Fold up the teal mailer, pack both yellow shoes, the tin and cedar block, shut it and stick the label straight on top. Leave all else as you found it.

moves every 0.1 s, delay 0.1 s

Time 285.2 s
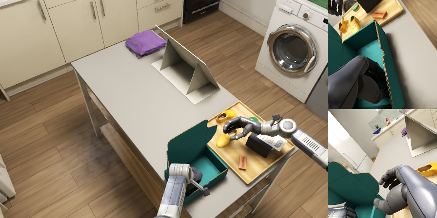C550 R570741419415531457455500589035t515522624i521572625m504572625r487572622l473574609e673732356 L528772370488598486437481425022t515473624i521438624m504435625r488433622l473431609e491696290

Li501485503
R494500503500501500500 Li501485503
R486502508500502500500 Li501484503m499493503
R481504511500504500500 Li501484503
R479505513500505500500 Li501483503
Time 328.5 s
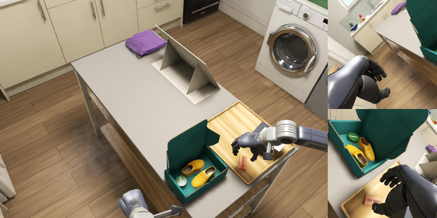C550 R584749397504600497409505541054t515512625i521581626m504581625r487582621l472584609e684707375 L477729334493599516541517410025t515473624i521433626m504434625r488433622l473431609e494683224

R508504508503484504500
R503501503
R501500500500499500500
hold
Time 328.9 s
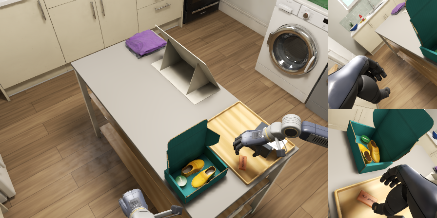C550 R587751400499600500403499523054t515512625i521581626m504581625r487582621l472584609e687706373 L478729334493599516541517410025t515473624i521433626m504434625r488433622l473431609e494683224

hold
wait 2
R500500499
R500500498
hold
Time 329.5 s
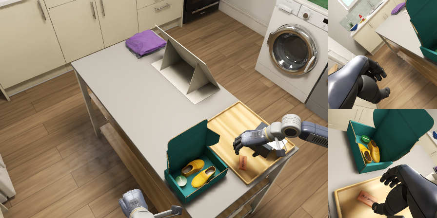C550 R587751400500600500403500522054t515512625i521581626m504581625r487582621l472584609e687707373 L478729334493599516541517410025t515473624i521433626m504434625r488433622l473431609e494683224

hold
hold
R501517499
R501534499
R500540499e496514491
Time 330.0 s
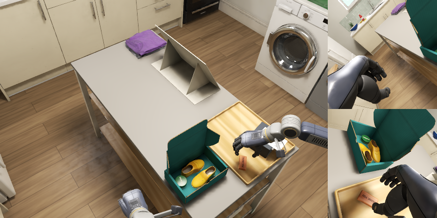C550 R587756399500600500403500522054t515512625i521581626m504581625r487582621l472584609e686710371 L478729334493599516541517410025t515473624i521433626m504434625r488433622l473431609e494683224

R500537500
R501529500
R501520499
R501510499
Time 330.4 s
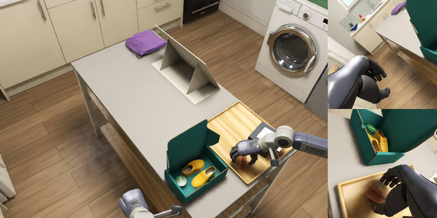C550 R587770400500600500403500522054t515512625i521581626m504581625r487582621l472584609e685714368 L478729334493599516541517410025t515473624i521433626m504434625r488433622l473431609e494683224

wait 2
Ri500500499
Rt501504500i500496500m500496500r500496500l500495500
Rt500505500i500495500m500495500r500495500
Ri500495500m500495500r500495500l500495500
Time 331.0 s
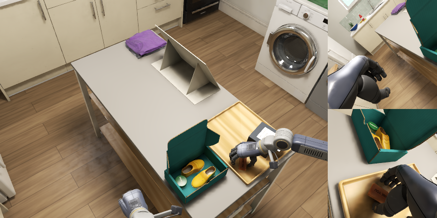C550 R587772400500600500403500522052t515513625i521580626m504579625r487580621l472581609e685715368 L478729334493599516541517410025t515473624i521433626m504434625r488433622l473431609e494683224

Rt500505500i500494500m500495500r500495500l500495500
Rt500505500i500494500m500495500r500495500l500495500
Ri500495500m500495500r500495500l501495500
Rt500505500i500494500m500495500r500495500l501495500
